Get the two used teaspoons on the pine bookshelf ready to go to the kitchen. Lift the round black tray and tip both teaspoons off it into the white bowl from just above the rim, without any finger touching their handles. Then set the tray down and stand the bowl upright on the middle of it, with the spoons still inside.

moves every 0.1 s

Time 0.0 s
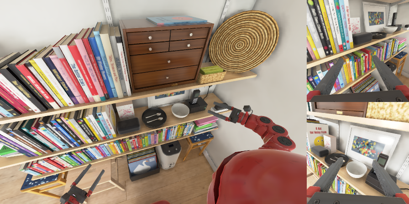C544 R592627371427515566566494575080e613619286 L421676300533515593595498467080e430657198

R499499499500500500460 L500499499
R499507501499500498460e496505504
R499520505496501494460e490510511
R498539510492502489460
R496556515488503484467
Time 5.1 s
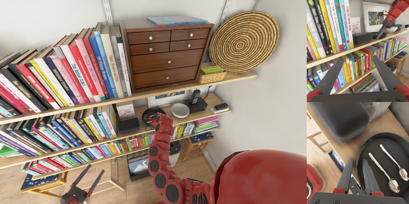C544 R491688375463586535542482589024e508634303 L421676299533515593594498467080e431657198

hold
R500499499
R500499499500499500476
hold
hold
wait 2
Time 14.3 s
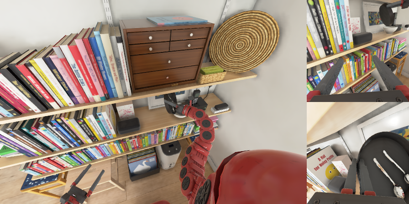C544 R521630389426512566562550560006e555646305 L421676299533515593594498467080e430657198

hold
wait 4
R510494508503499507500
R522491516506498516500
R540488518509502527500
R554488512512508535500
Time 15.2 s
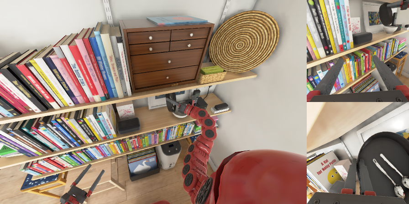C544 R526628393424498565553555564006e560647307 L421676299533515593594498467080e431657198

R561490499514513542500
R561492489516516543500
R546495487512514533500
hold
R509496496
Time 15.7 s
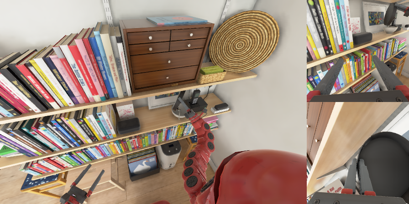C544 R546626392446455571535565567006e557657300 L421676299533515593594498467080e430657198

R499494499
R490490502500499499500
R482486505498497495500
R473486508496495488500
R465488510494493483500
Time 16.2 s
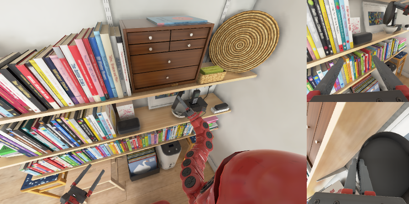C544 R542623393444458572536566566006e555655301 L421676300533515593594498467080e430657198

R458494509493491477500
R454498504492490474500
R452503493492491473500
R454505483493493473500e490487502
R460507477494496477500e486493494
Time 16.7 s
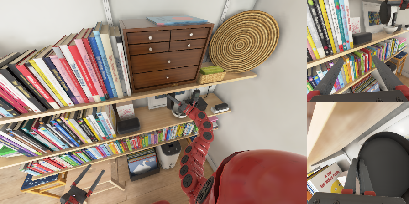C544 R524623394427489568550559563006e554648306 L421676299533515593594498467080e430657198

R468506477496499482500
R480504483
hold
hold
hold
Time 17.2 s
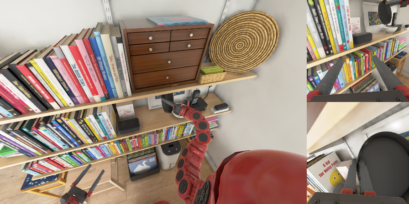C544 R516625388426503567558553561006e550648303 L421676299533515593594498467080e431657198

hold
R500499498500500499500
hold
hold
hold
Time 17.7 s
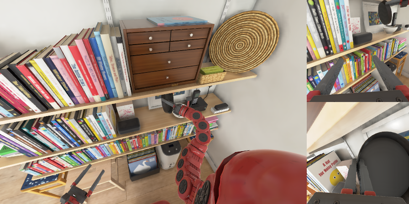C544 R516626388426504567558553561006e550648303 L421676299533515593594498467080e430657198

R496503494501499496500
R491508489502497492500
R486514484502495486500
R482518482502493483500
R479522482502491479500
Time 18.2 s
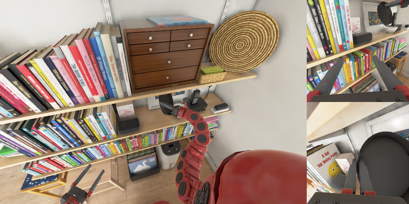C544 R512630384424514564563544565006e549648302 L421676299533515593594498467080e431657198

R478525483502490477500
R477526484502490476500
R477528485502490476500
R477531485501491475500
R477534485501491475500e496497503
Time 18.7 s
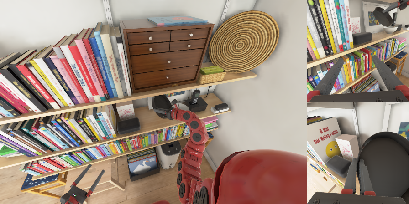C544 R503642378425539554565522573006e548646302 L421676299533515593594498467080e430657198

R477538487501491475500e496498503
R479541490501491475500
R481544492501491476500
R484547493501491476500
R487548494500491476500
